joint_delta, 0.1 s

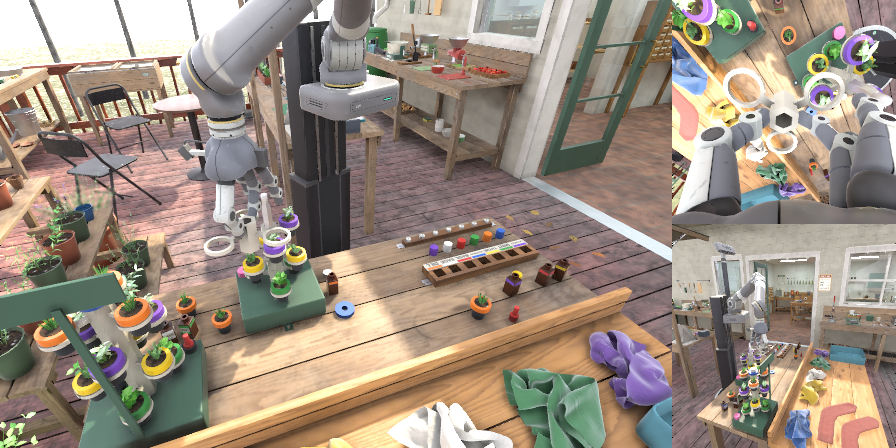R joints 28 52 -47 86 -119 -70 -13, 393 -531 1149, 1 -1 -100, -61 79 -1, 32, tips 0 -29 175, 30 97 176, 0 26 178, -30 101 174. Torso joints 994. Base. Camera 965 -742 1520, -66 51 -55, 62 78 -2

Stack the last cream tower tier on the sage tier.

R466424466590470502445485t500514496i500498501m500478492r500499501 B500500500
